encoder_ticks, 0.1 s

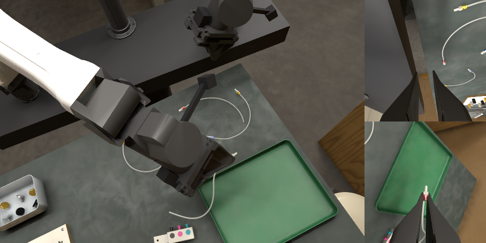R joints 40 33 83 24 84 99, 459 109 151, 43 48 -76, 70 36 62, 6. L joints 26 -32 143 55 65 -59, 196 192 113, 2 -48 -87, 100 4 1, 22. Camera 573 29 637, -41 5 -91, 35 93 -11
2500,2420,2993,2325,3008,3180,6,2339,1681,3670,2674,2784,1375,22

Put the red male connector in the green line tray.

2502,2553,2783,2400,3008,3181,0,2327,1668,3670,2694,2779,1361,22
